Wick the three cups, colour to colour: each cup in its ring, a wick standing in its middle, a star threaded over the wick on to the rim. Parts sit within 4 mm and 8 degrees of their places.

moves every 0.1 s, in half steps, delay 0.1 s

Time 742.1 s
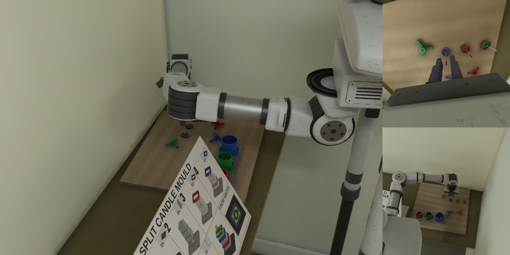C535 R484733587500600501523499597020e491655498

R500500500500500500480
hold
hold
hold
hold
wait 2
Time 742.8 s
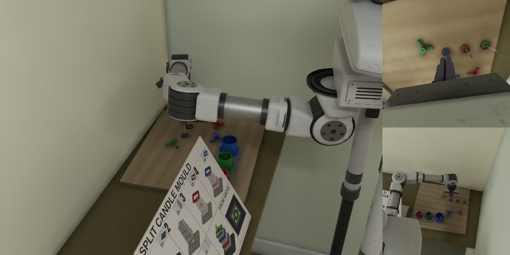C535 R484733587500600501523499597001e491656498

hold
R502488499
R506474495
R527462481
R547460468
R563460456
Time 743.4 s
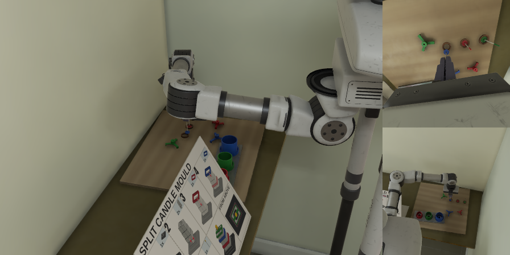C535 R488727585500600501523499597001e491653496

R573460449
R578462445
R578464445
R580468444
R579472446
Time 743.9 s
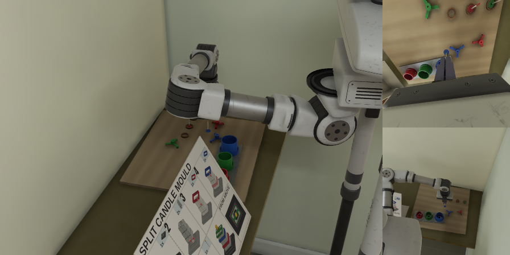C535 R507717571500600501523499597001e492643483

R572482452
R561496459497500499500
R540508473
R520516486
hold
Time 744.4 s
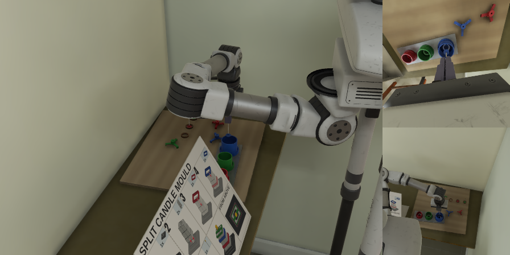C535 R522715561500600500523500597001e493639476

R502504499
hold
hold
R500510500
R500522500
R500536500
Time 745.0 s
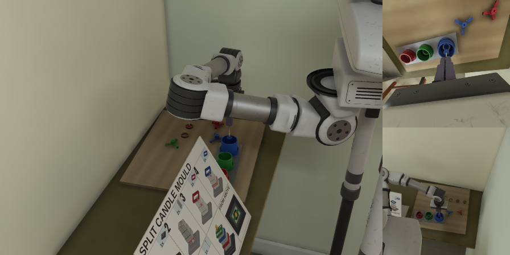C535 R523717560500600500523500597001e493640476

R500544500
R500544500
R500538500
R500526500
R500516500
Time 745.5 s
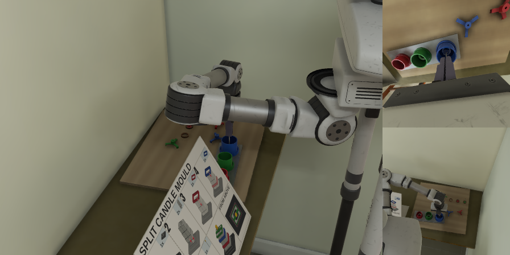C535 R523728560500600500523500597001e491645478

R501508502
R500504500501500502519
hold
R500500500500500500500
hold
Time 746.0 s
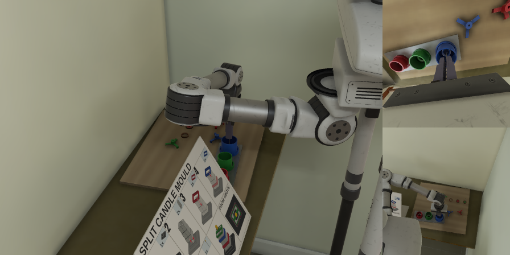C535 R523729560499600501523500597011e491646479

R500500500
hold
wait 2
R500484500
R500464500
R496442506
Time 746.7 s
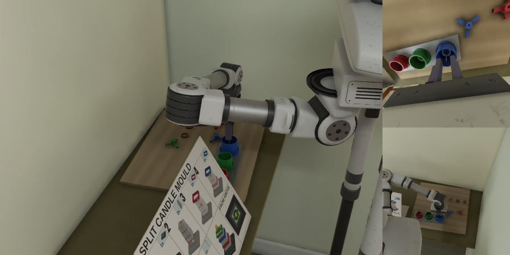C535 R523728560500600500523500597020e491645479

R490430518
R478438539
R466456560
R456482577
R452502588
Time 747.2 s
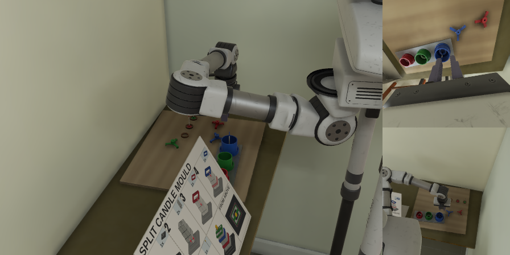C535 R518713568500600501523500597020e493639482

R449516591
R448522589
R448524588
R449524587
R450526589
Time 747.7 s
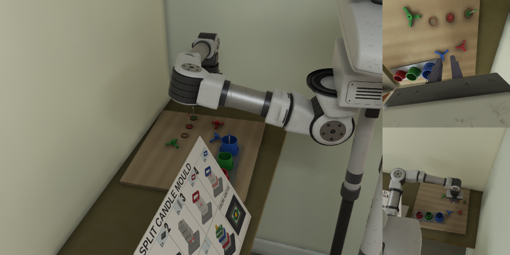C535 R505716591500600500523500597020e493645502

R450528589
R454530578
R461530564
R473526543
R487520524
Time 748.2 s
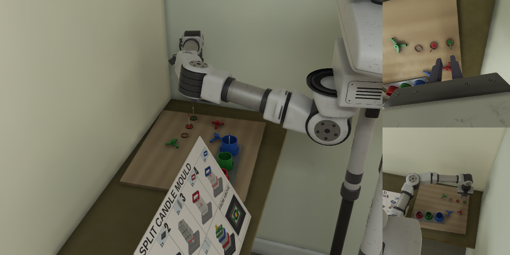C535 R493723612500600500523500597020e498653522

R493512510
hold
hold
hold
R500512500
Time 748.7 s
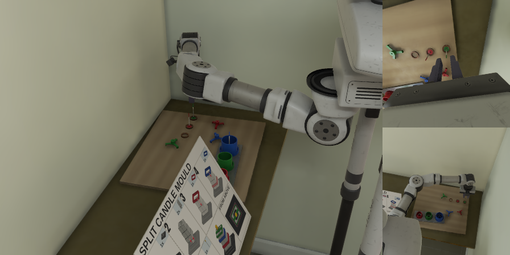C535 R492726616500600500523500597020e499656526

R500524500
R500532500502500499500
R500534500
R500526500
R501516502
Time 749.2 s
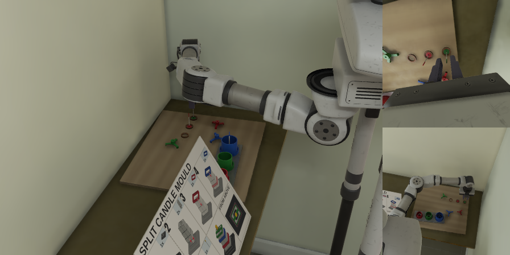C535 R491733615500600501523499597020e499659526

R500508500
hold
hold
R500500500500500500480
hold
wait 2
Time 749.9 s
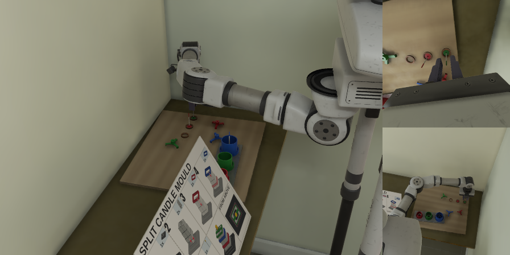C535 R492734616500600501523499597020e499660526

hold
hold
hold
hold
R501486497
R505472487
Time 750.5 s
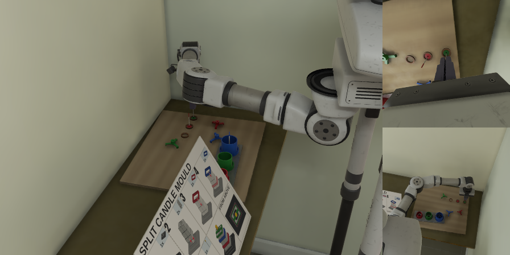C535 R492734616500600501523499597002e499660526

R514466458
R525468429
R531470409
R536474400
R539476397
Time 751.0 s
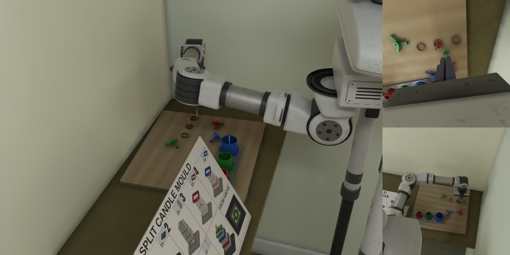C535 R496726602499600502523499597002e494653512

R538478395497500499500
R537478393
R538478395
R538478395
R538480395
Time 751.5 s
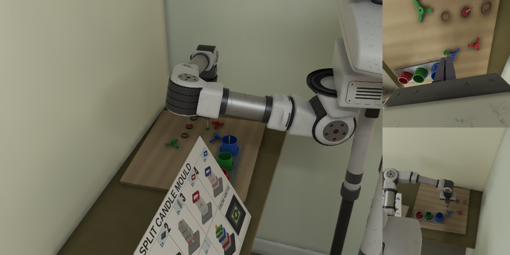C535 R506720575499600501523499597002e491645487

R536480396
R536484396
R535494403
R530506416
R519516445
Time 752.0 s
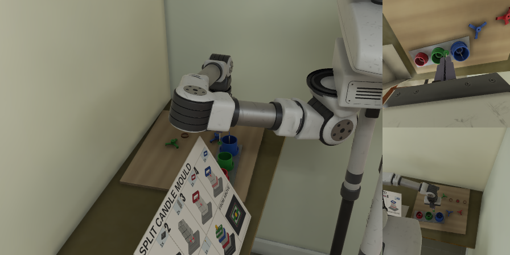C535 R515716548499600501523499597002e496639461

R510520474
R505514491
hold
hold
hold
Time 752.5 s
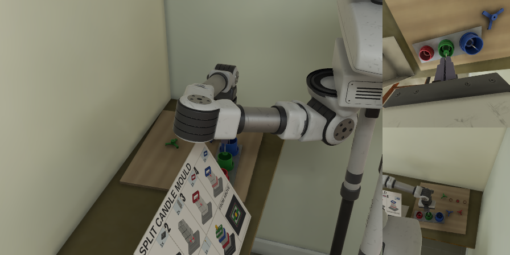C535 R518719540500600501523499597002e498640454

R500510500
R499520498
R499530498
R500536500
R501536502
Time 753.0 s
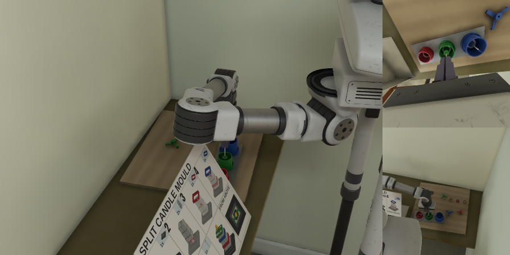C535 R518724540500600501523500597002e497642454

R500532500
R500522500
R498514501
R500508500
R500504500500500500519
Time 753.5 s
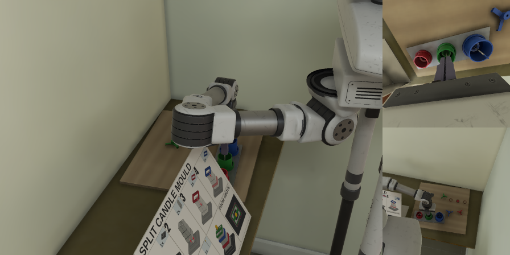C535 R518731540500600501523499597002e496646456

hold
hold
hold
hold
hold
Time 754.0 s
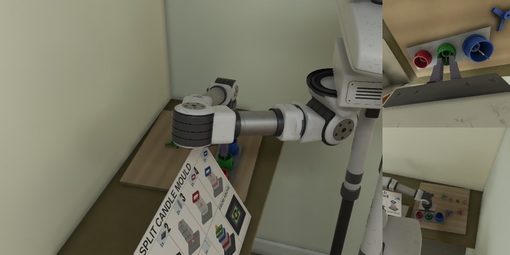C535 R518731540500600501523499597020e496646456

hold
hold
R500482500
R498460501
R497438508
R489428520
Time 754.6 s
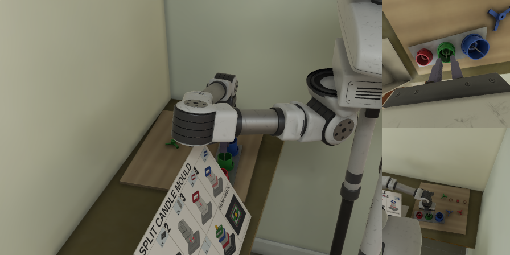C535 R518725541500600501523499597021e497644455

R479440545
R465460569
R458484585
R453504594
R452518597
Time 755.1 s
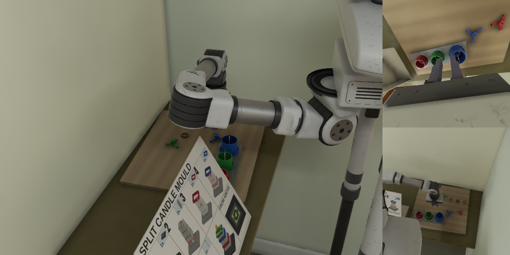C535 R510714556500600500523500597021e495639466

R452522597
R452524597
R452524597
R452524597
R453526594
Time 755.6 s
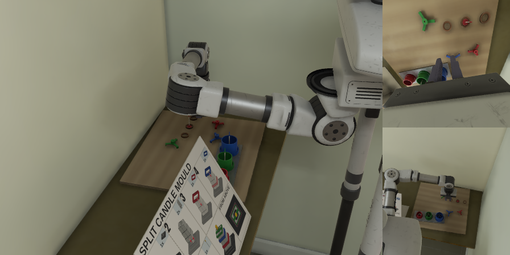C535 R497720582501600500523500597021e491646490

R457528588
R462530575
R474526549
R484520527
R492512512
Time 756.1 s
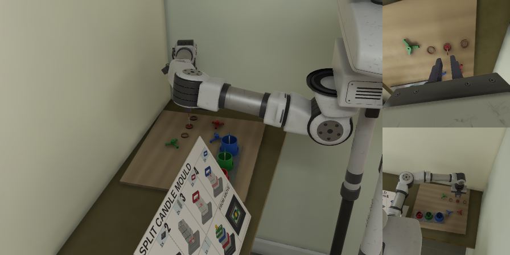C535 R488726601500600500523500597021e494653510

R497506503
hold
hold
R500512500
R500524500
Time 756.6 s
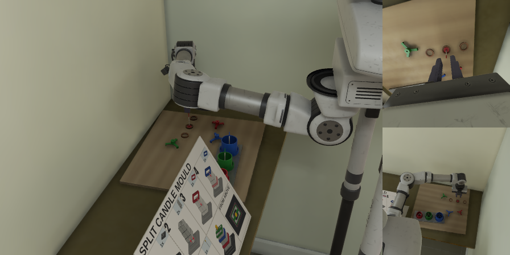C535 R488728602500600500523500597021e494654512

R500534500
R500534500
R502526499
R500516500
hold
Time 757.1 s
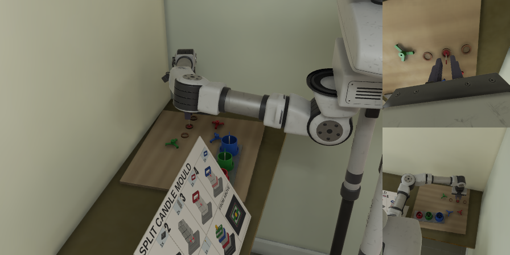C535 R488735601500600500523500597021e494658512

R500502500
R500500500500500500480
hold
R500502500
hold
hold
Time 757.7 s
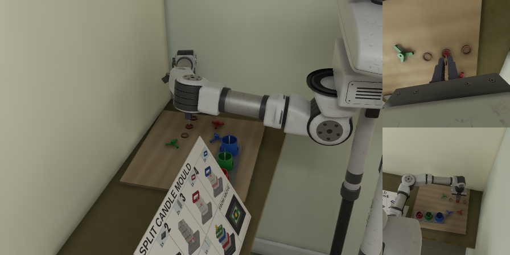C535 R488736602500600500523500597002e494659513

hold
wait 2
R501488497
R504476489
R510468465
R520470438
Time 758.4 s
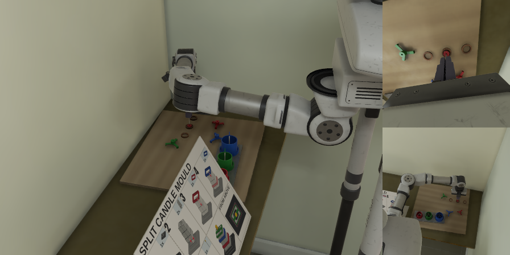C535 R488733601500600500523500597001e493657511

R526474418
R531476409
R533480404
R532482402
R532484402
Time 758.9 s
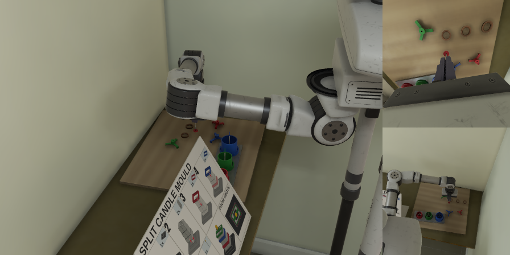C535 R495727580499600501523499597001e491650491

R532482402
R532482402
R532482402
R532484402
R532484402
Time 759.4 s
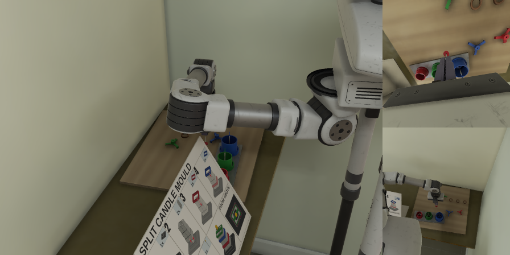C535 R503722554499600501523499597001e494643465

R532486402
R533490404
R529500414
R524510427
R516518453
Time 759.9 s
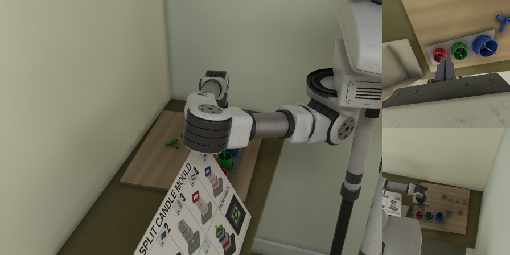C535 R512719529499600501523499597001e505639441

R508520479
R502514495
hold
hold
hold
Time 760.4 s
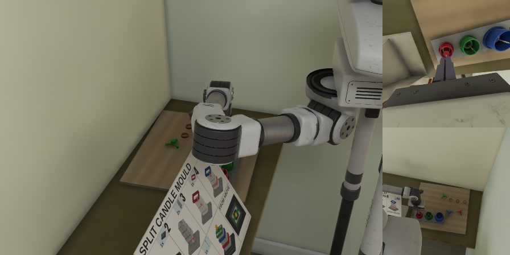C535 R514723522500600501523499597001e508640435

R500508500
R500520500
R500528500
R500530500
R501528502
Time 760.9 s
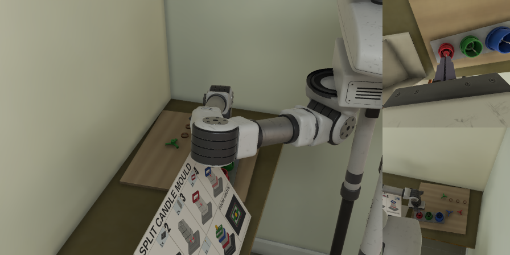C535 R514727522500600500523500597001e507642435

R500524500
R500518500
R500512500
R500506500
R500504500500500500519
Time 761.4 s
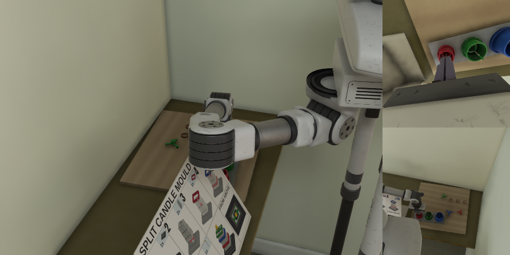C535 R514732522500600501523499597001e506645436

hold
hold
hold
hold
hold
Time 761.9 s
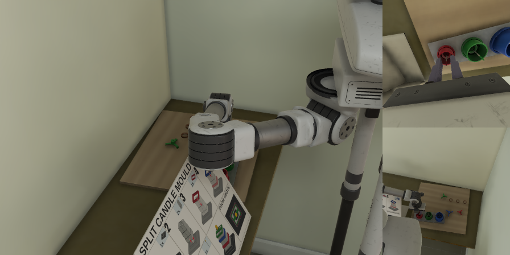C535 R514733522500600501523499597020e506645436

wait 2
R500482500
R498462501
R494440507
R488430517500500500509
R471444537
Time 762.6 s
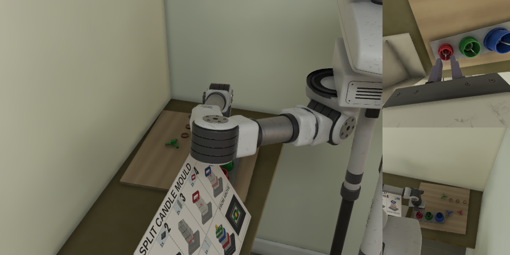C535 R513723524500600501523499597020e507641436

R454468558
R443496572
R438516581
R436528582
R434532583
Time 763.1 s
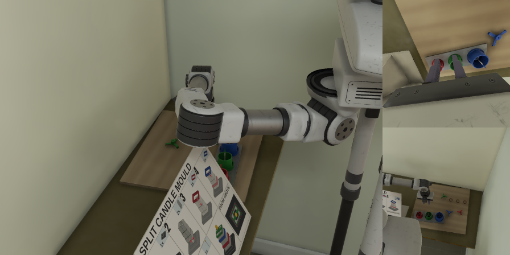C535 R500720541500600500523500597029e500640450

R436536582
R436536582
R436536582
R437538579
R443538572
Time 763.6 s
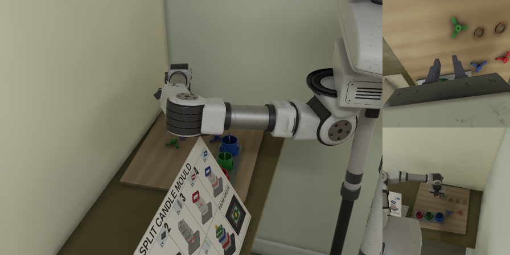C535 R483729562501600500523500597029e491649472

R450536560
R466530542
R481524522
R491514509
hold
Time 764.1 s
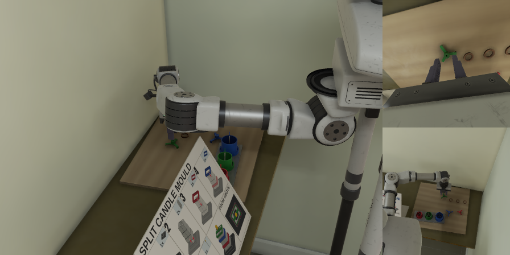C535 R474736574500600500523500597029e490656487

hold
hold
hold
R500510500
R500520500
R500528500
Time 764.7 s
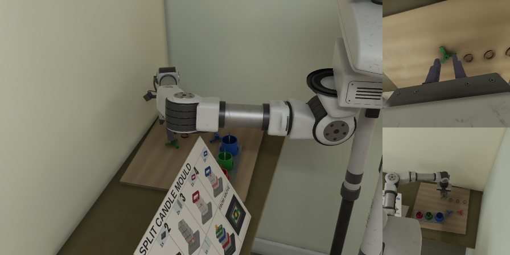C535 R474738574500600500523500597029e490657487

R500528500
R500522500
R500514500
hold
hold
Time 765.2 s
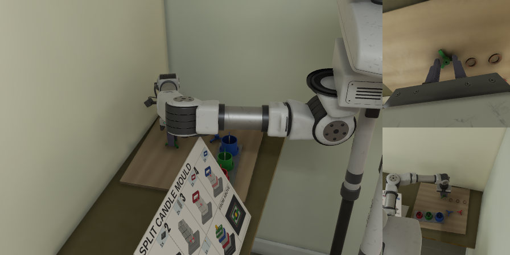C535 R474744574500600500523500597029e489660488

R500500500501500502480
hold
R500502500500500500500
hold
hold
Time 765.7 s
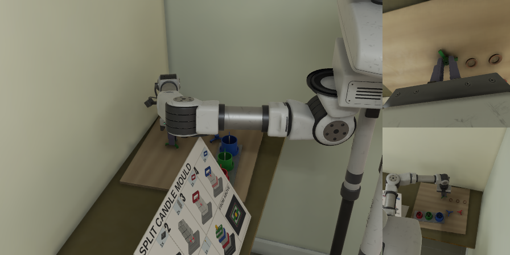C535 R474744574499600501523499597014e489660488

hold
R500502500500500500496
R500502500500500500504
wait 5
R505488496
R511472491
R529458478500498500500
R551452462500494500500
R565450450499494498500
R570450446499494498500
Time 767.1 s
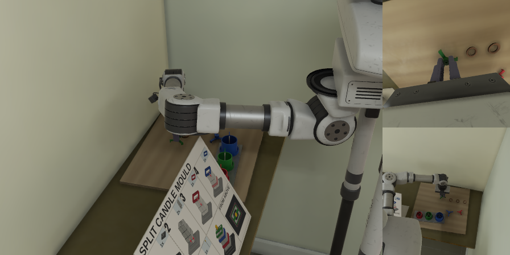C535 R480736569499600501521499598014e490655481

R572452445499492498500
R574452444499492498500
R575452442499492498500
R575454442499492498500
R575460444499492498500
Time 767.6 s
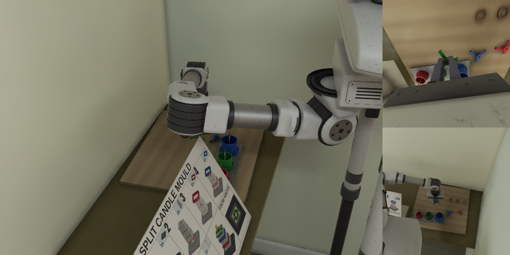C535 R499723555499600501515499599014e493644466

R574468444499492498500
R564490451500494500500
R551510462500494500500
R529522478499492498500
R514522492499494498500
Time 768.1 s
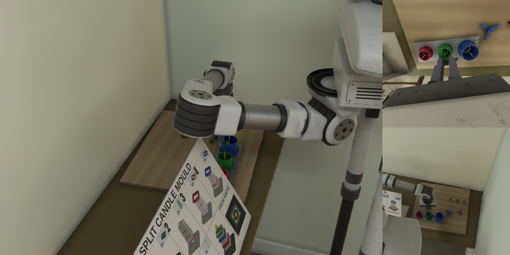C535 R516718541499600501508499600014e498638455

R504514498
hold
hold
hold
R500508500
R500516500
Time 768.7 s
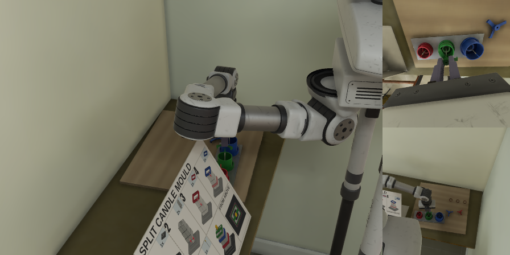C535 R518721540500600501506499600014e498639454

R500522500
R500526500
R500528500
R500528500
R500526500
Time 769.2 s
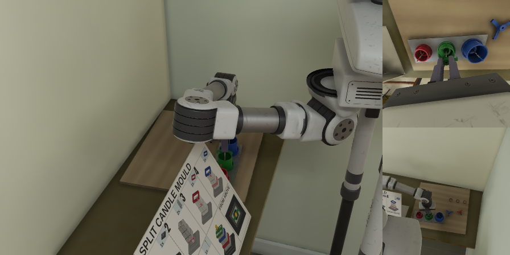C535 R518727540500600501506499600014e497642456

R500522500
R500518500
R500512500
R498508501
R498504501500500500516
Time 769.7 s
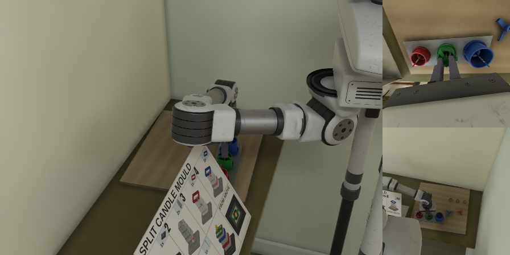C535 R518732540500600501506499600014e496645457

hold
hold
hold
hold
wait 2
R500484500
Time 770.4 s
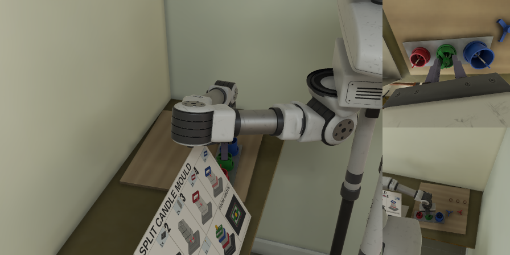C535 R518733540500600501506499600030e496645457

R501466502
R501444502
R499430507
R497438523
R496460544
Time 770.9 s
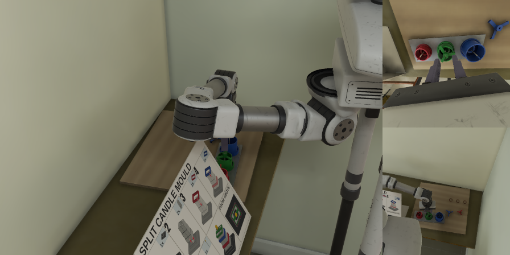C535 R518722541500600501506499600030e498639456

R492490565
R488514580
R489534586
R490546588
R489552586501500502500
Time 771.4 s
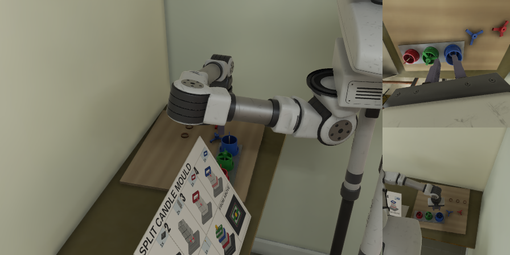C535 R516721558500600500506500600030e493640473

R489552582
R490548570
R492544559
R495534537
R498522519
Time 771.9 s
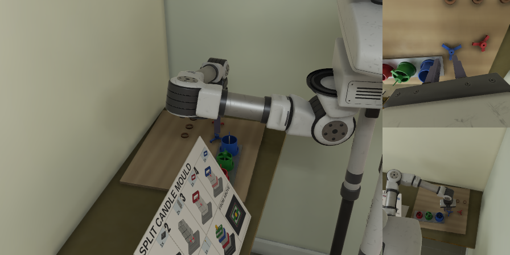C535 R513734578500600500506500600030e491650494

R499510507
R499504503
hold
hold
R500510500
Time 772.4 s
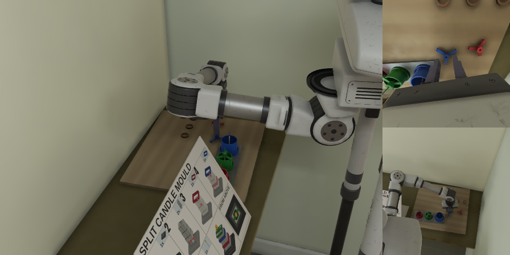C535 R513737581500600501506499600030e491652496

R500520500
R500528500
R500528500
R500522500
R500514500
